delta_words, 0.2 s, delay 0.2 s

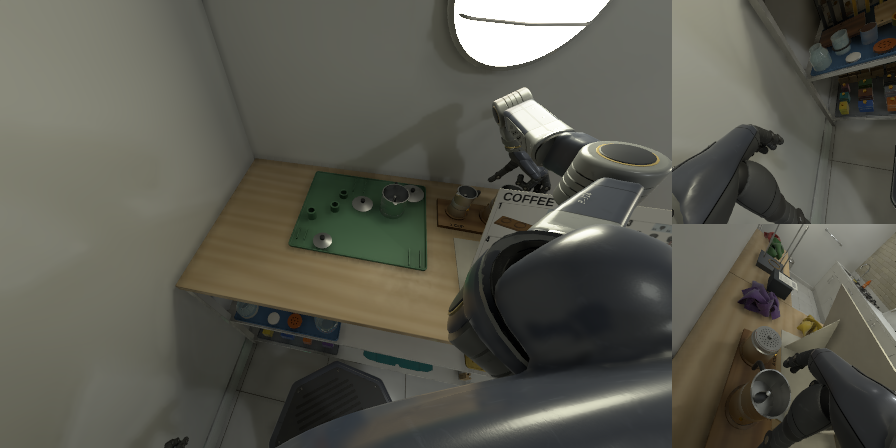R 517 494 511, 0 100 1, 85 0 -53, 96, tips 15 -12 123, 24 106 124, 7 106 125, -10 40 66, -21 39 60. L -376 854 -125, 0 100 0, 50 0 -87, 96, tips 15 12 123, 21 -106 124, 4 -106 125, -13 -107 122, -28 -104 102. Base. Camera 1455, 0 80 60, 100 0 0

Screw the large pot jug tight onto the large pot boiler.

R left 36 up 11 away 6 ccw 8t500500501i500500500m500500500r500500500l500500500 L right 0 B500500500
